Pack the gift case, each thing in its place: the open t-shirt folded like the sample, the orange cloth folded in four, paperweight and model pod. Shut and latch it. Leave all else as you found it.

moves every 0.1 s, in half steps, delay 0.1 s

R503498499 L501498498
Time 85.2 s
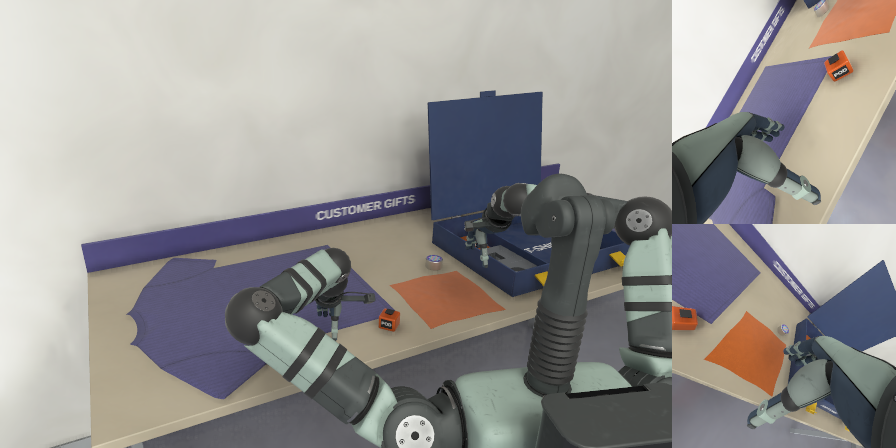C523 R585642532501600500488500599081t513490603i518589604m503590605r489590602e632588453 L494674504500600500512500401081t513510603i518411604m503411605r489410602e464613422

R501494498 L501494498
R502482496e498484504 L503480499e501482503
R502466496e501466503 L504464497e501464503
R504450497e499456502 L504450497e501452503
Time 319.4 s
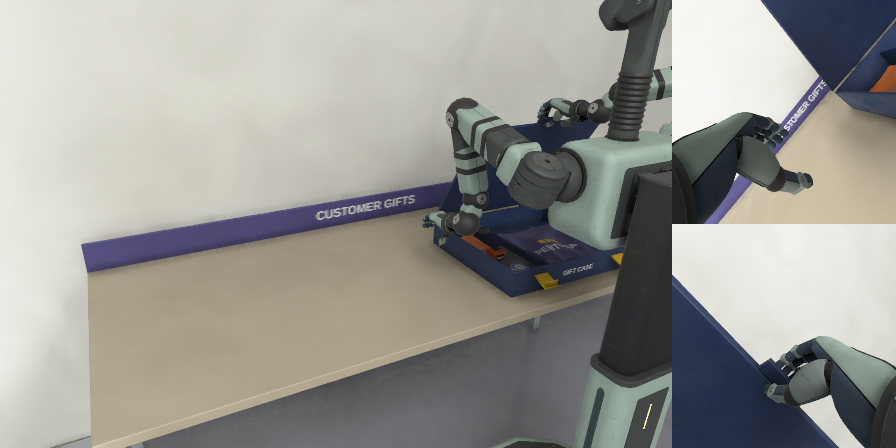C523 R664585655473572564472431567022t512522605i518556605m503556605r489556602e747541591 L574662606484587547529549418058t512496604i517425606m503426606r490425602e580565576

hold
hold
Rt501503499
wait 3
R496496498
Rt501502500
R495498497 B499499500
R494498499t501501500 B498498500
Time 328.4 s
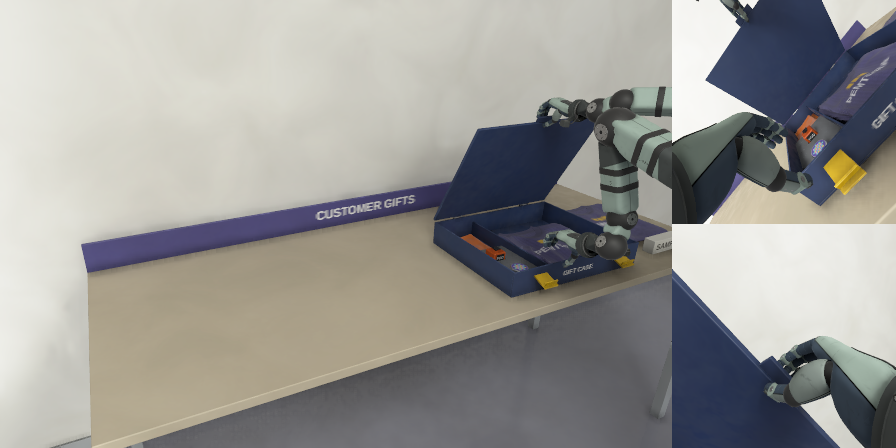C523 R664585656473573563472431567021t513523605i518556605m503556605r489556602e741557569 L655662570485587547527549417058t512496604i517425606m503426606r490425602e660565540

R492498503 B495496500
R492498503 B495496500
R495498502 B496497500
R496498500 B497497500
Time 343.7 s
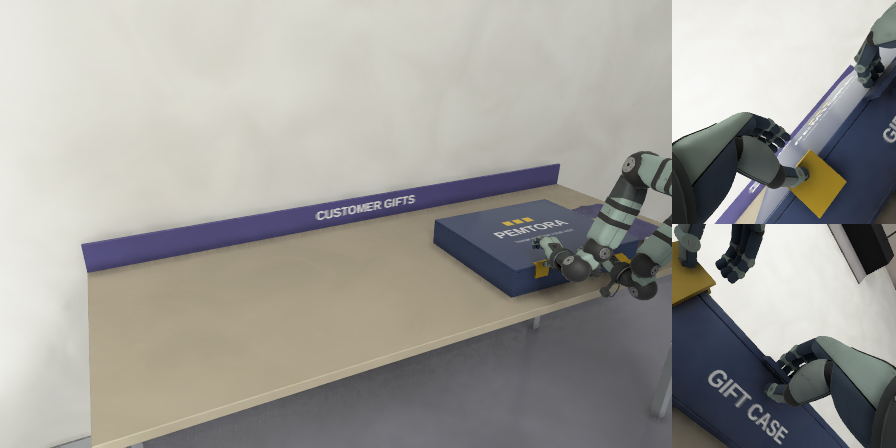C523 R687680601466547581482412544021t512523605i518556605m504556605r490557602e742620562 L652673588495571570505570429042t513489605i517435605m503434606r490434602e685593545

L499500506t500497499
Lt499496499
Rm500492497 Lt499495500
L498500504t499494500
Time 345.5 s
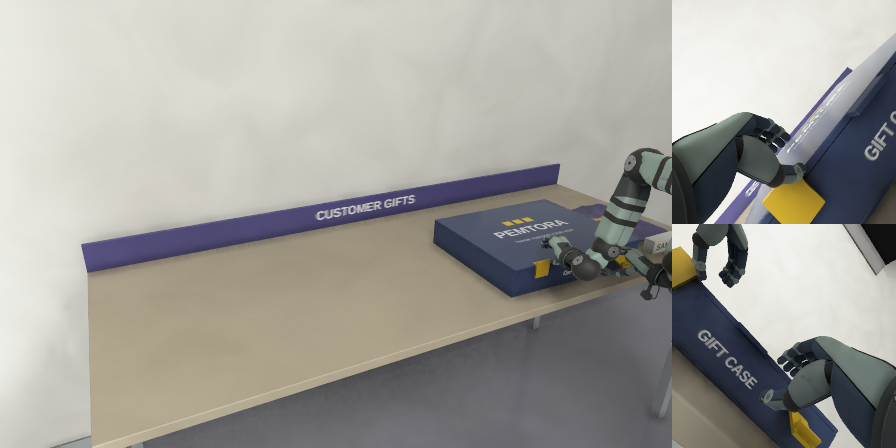C523 R709683595461557572473418550040t512513605i518566605m503566605r490566602e757617574 L660674591495571570505570429036t513482604i517435605m503434605r490434602e686591545

R554512517498494499500 L517510502t499505501
R552512518 L514512503
R550512521500496500500e512504504 L514518503
R549514523 L514520503
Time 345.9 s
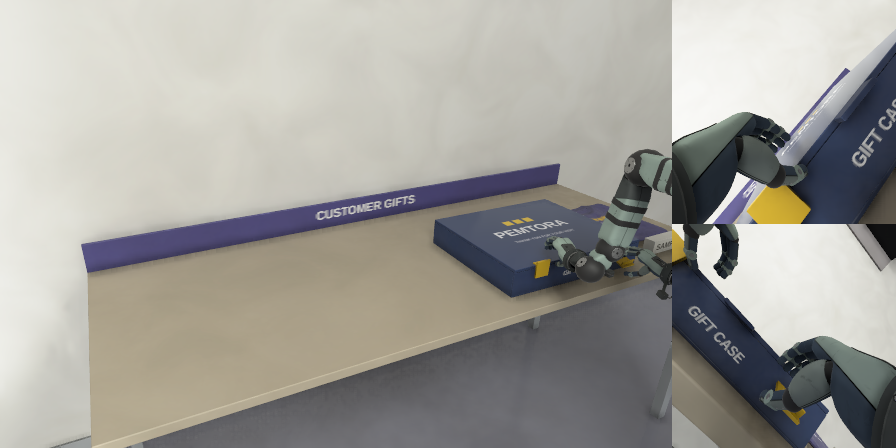C523 R721686599458558570470419550040t512513605i518566605m503566605r490566602e759615576 L664676593495571570505570429040t513486605i517435605m503434606r490434602e686592545

R543512522500498500500 L512520502
R534508518500498500500 L510516503
R519504510 L506510501
hold
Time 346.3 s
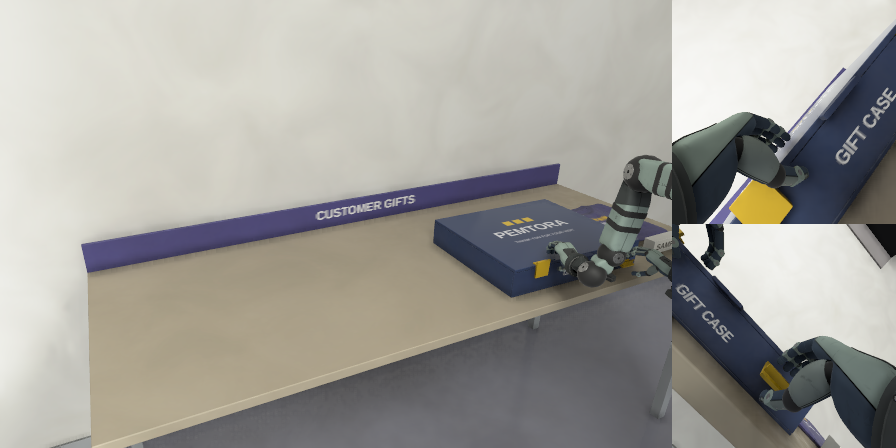C523 R730689604456558569469419549040t512513605i518566605m503566605r490566602e761616576 L666680594495571570505570429040t513487605i517435605m503434606r490434602e686596545

hold
hold
hold
hold
R504500497 L497498496
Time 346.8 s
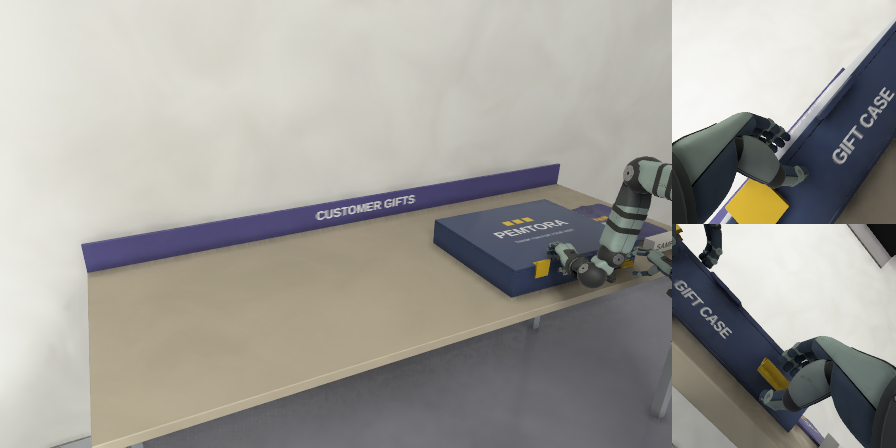C523 R730689604457558569469419549040t512513605i518566605m503566605r490566602e761616576 L667681594495571570505570429040t513487605i517435605m503434606r490434602e686596545

hold
hold
hold
L502500496
L502502496
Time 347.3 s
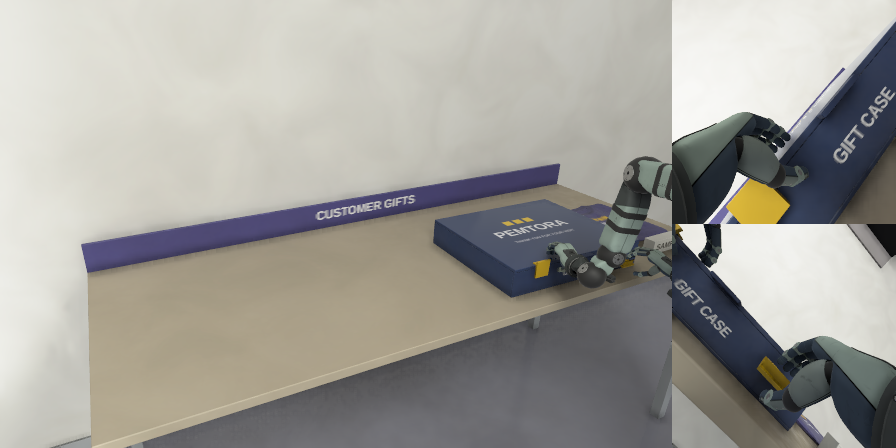C523 R731689604457558569469419549040t512513605i518566605m503566605r490566602e762616576 L666681594495571570505570429040t513487605i517435605m503434606r490434602e686596545

L501506498
L499506497
L501506498
L501506498
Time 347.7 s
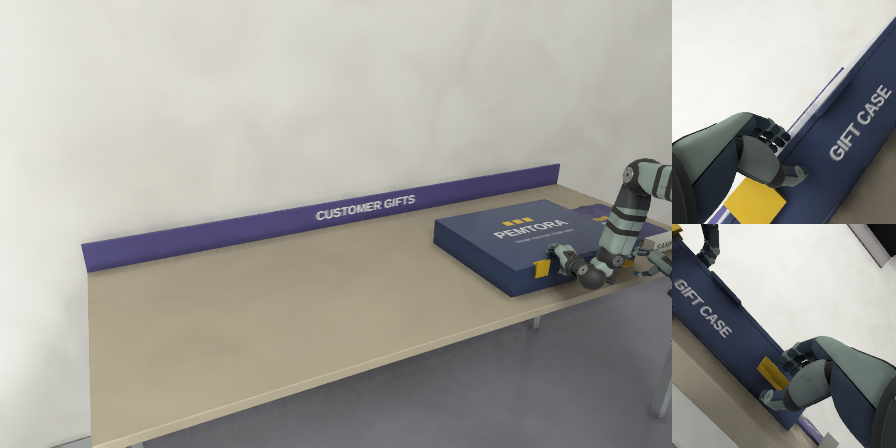C523 R731689604457558569469419549040t512513605i518566605m503566605r490566602e762616576 L666682594495571570505570429041t513487605i517434605m503434606r490434602e686597545

L499506497
Lm500502500
R500500500
hold
Lm500503499
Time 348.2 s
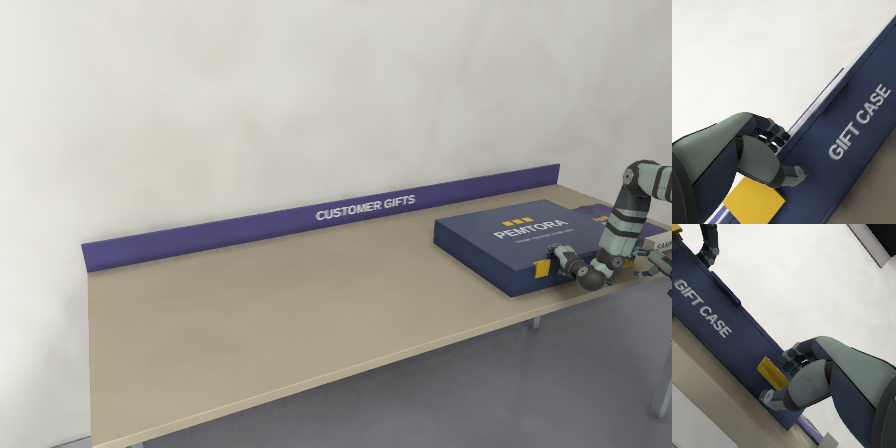C523 R731689604457558569469419549040t512513605i518566605m503566605r490566602e761616576 L666682594495571571505571430042t513487605i517434605m503432605r490434602e686598545

R497498501500498500500 L501506498m500504499
R495496504
R492496511502496501500 Li501502501
R489494517502492501500 L499506497m501505500
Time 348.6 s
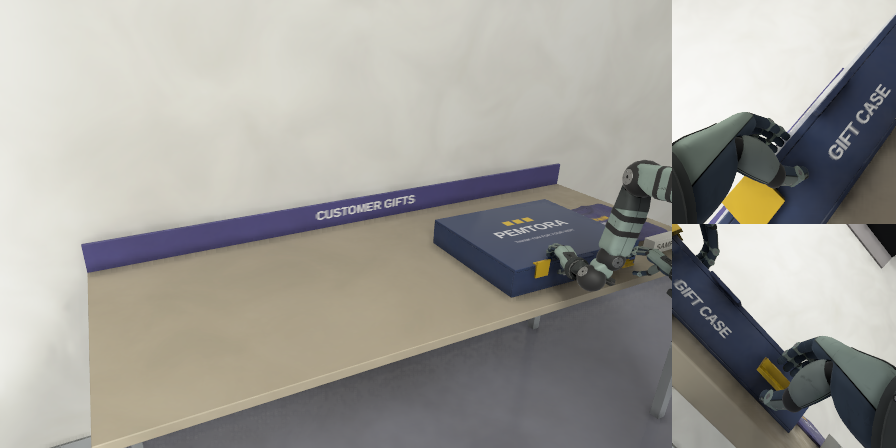C523 R730689605456558568468419549040t512513605i518566605m503566605r490566602e761616576 L666682594495571571505571430042t513487605i517434605m503432605r490434602e686598545

R487494520500490500500
R487494525500490500500 Li500502500m500506500
R490492519500490500500
R494488511498490499500 L501508498i500503499
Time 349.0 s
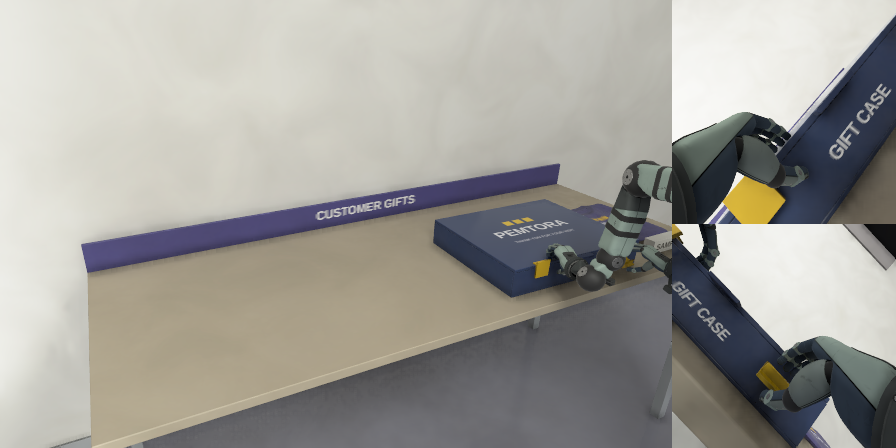C523 R727688610451557565465418546040t512513605i518566605m503566605r490566602e756615575 L666682594495570571505571430042t513487605i518434606m504432605r490434602e685598545

R496480503495492497500 Lm500507499
R498474499496494495500 L501506498
R498470499496496495500
R497472501494498495500 Li499502500
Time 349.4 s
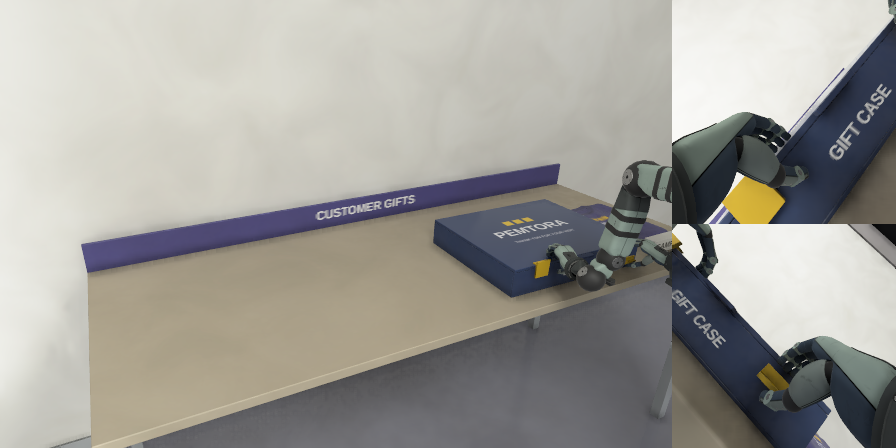C523 R727684611449560561461420546041t512513605i518566605m503566605r490566602e752610575 L666682594495570571505571430041t513487605i518434605m503433605r490434602e685598545

R496472503494500495500
R497474505494500495500t500501499 Lm500507500
R495474509494500495500
R494476511494500495500 Li500502500
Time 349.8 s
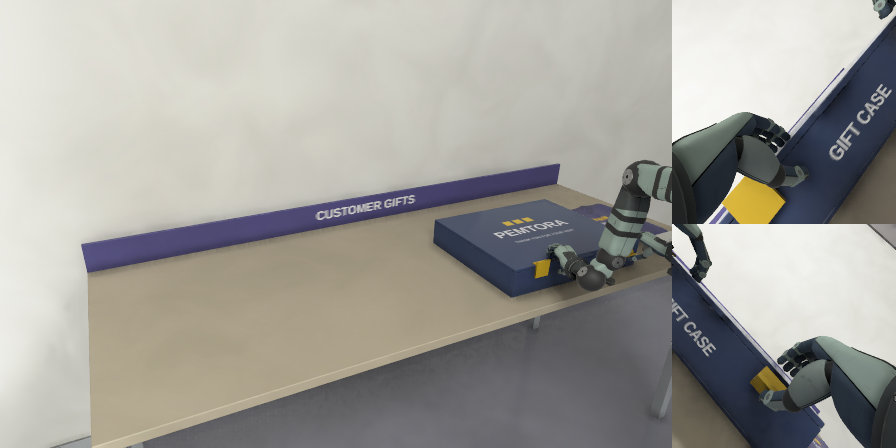C523 R727678611451565558458424550041t513513604i518566605m503566605r490566602e750602576 L666682594495570571505571430041t513487605i517434605m503433605r490434602e685598545

R493478514494500495500 Lm500508499
R492480516492500494500
R493482514494500495500
R494488511t500500501 Lm501508499
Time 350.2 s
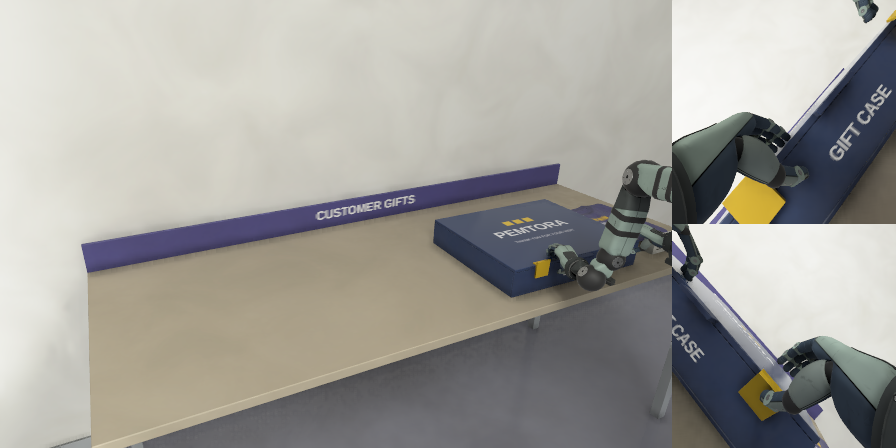C523 R725674615454570554455429553040t513513604i518566605m503566605r490566602e744596573 L666682594495570571505571430041t513487605i517435605m503434606r490434602e685598545

R496492507498500499500
hold
hold
hold
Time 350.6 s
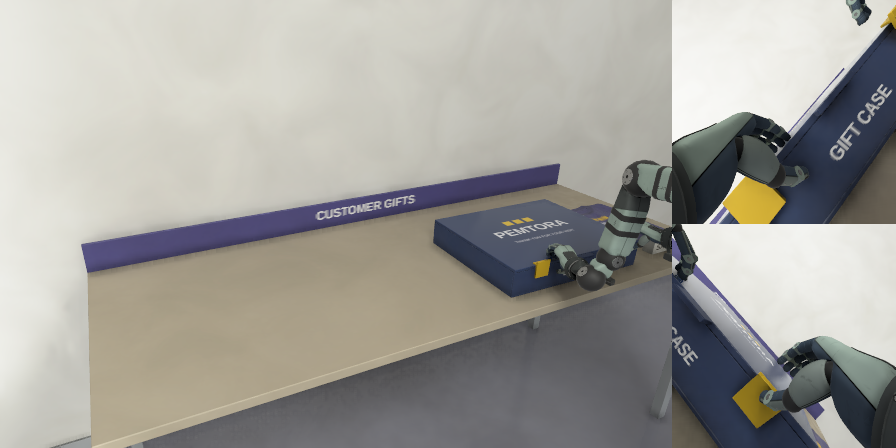C523 R724673616454571553454430554041t512513605i518566605m503566605r490566602e740594570 L666682594495570571505571430041t513487605i517435605m504434606r490434602e685598545

R499500502 Li501502500m500508498
R497496505
R495494506 Li500501500
R495494506
R496496507 L500506496
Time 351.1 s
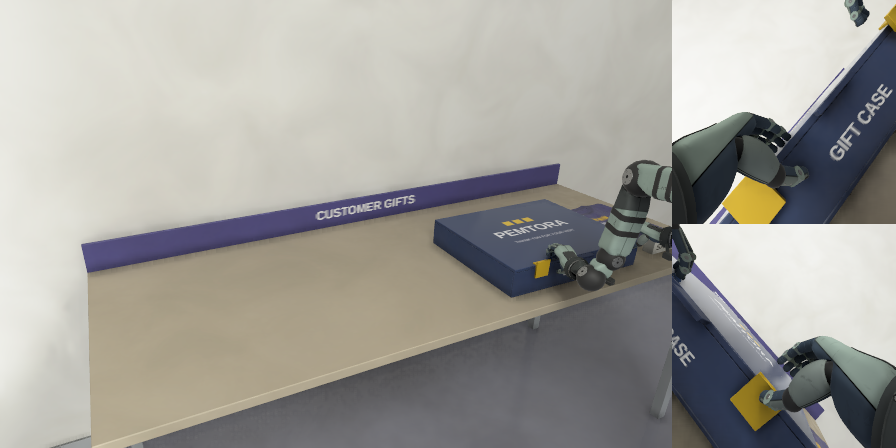C523 R724672617454571553454430554041t512513605i518566605m503566605r490566602e739594570 L666682594495570571505571430040t513487605i518435605m503434605r490434602e685598545

R496496507 Lm500508499
R497498505
R497498505
R498498504
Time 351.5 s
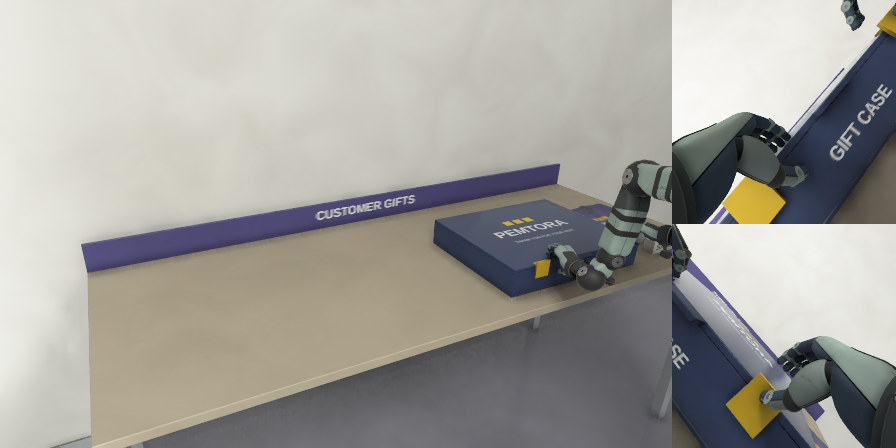C523 R723672619454571553454430554041t513513605i518566605m503566605r490566602e738594568 L666682594495570571505571430040t513487605i518435605m503434605r490434602e686598545

R498498504
R498498504 Lm500509498
R498500504
R498500504t500502499
